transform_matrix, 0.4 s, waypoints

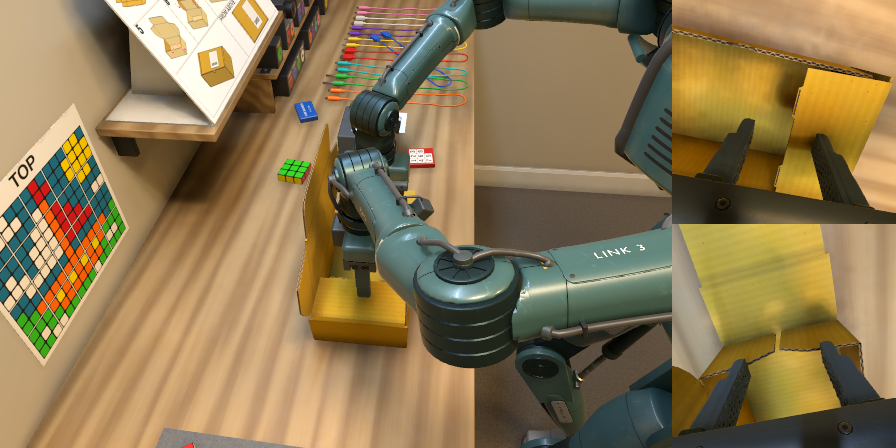R 482 -116 861, 0 0 -100, -100 -1 0, 66. L 478 45 878, 0 -4 -100, -2 100 -4, 54. Base. Camera 379 624 1553, 17 -70 -69, -98 -18 -6
right matrix: 0.013 -1.000 -0.004 0.482 -1.000 -0.013 -0.003 -0.116 0.003 0.004 -1.000 0.861; gripper: 0.066
left matrix: -1.000 -0.015 -0.005 0.478 -0.015 0.999 -0.038 0.045 0.006 -0.038 -0.999 0.878; gripper: 0.054
base: 0.000 0.000 0.000

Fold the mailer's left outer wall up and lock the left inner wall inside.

right matrix: 0.004 -1.000 0.002 0.482 -1.000 -0.004 0.004 -0.116 -0.004 -0.002 -1.000 0.854; gripper: 0.073
left matrix: -0.999 -0.015 0.043 0.480 -0.014 1.000 0.017 0.041 -0.043 0.017 -0.999 0.863; gripper: 0.042
